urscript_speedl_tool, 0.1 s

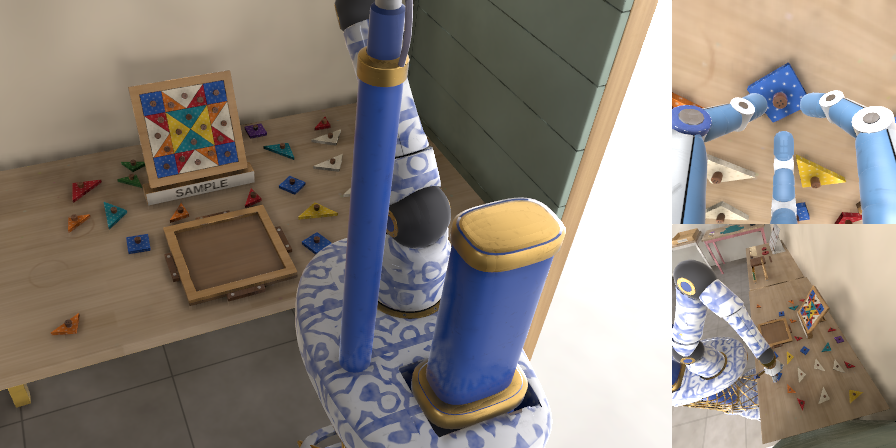R 126 1057 1215, -1 100 -1, -96 -1 -27, 32, tips 0 -24 147, 21 12 147, -21 12 147. Base. Camera 1107, 3 67 74, 100 -4 0

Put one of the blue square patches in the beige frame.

speedl(in_tool([-0.008, -0.011, 0.079, 0.00, 0.00, 0.00]), a=5)
rq_move(214)
set_thumb([0.000, 0.020, 0.000])
set_index([-0.020, -0.010, 0.000])
set_middle([0.020, -0.020, 0.000])
set_base([0.000, 0.000, 0.00])
